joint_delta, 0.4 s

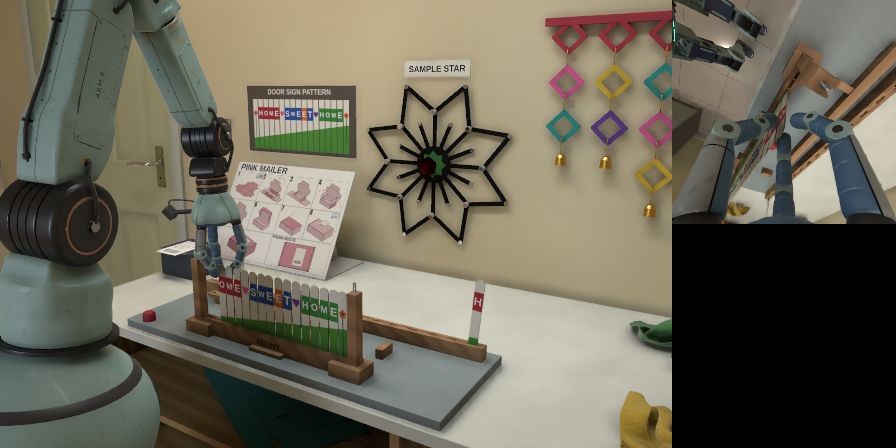R joints -18 7 134 -11 33 20, 308 86 160, 1 -7 -100, 99 14 0, 19, tips 0 -17 146, 15 9 146, -15 9 147. Torso joints 283. Base. Camera -364 -849 522, 71 66 -24, 68 -73 -2

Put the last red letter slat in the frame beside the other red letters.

R584461453541576375501t500499500i500500500m500500499 B500500500
